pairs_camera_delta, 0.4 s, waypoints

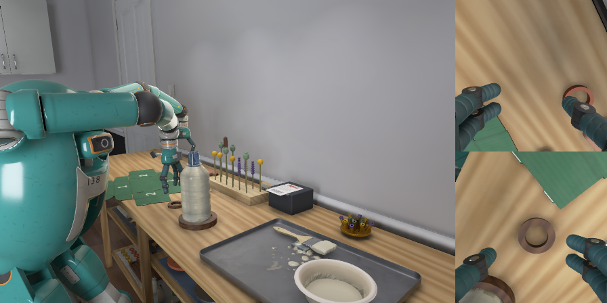R -207 128 1188, 2 98 20, 31 -20 93, 75, tips 0 -47 146, 12 46 147, -12 46 146. L -238 15 1726, 3 98 20, 100 -2 -6, 66, tips 0 42 145, 12 -40 147, -12 -41 147. Base. Camera 447, -3 -98 -21

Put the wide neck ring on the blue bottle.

R: position x=+0 y=+0 z=-1 rotation rx=+0.0 ry=+0.5 rz=-0.8 grip=+1 thumb thumb_x=+0 thumb_y=+0 thumb_z=+0 index index_x=+0 index_y=+0 index_z=+0 middle middle_x=+0 middle_y=+0 middle_z=+0 | L: position x=+0 y=-1 z=-1 rotation rx=+0.1 ry=+0.3 rz=-0.1 grip=+1 thumb thumb_x=+0 thumb_y=+0 thumb_z=+0 index index_x=+0 index_y=+0 index_z=+0 middle middle_x=+0 middle_y=+0 middle_z=+0 | base forward=-3 left=+11 turn_left=-1.7
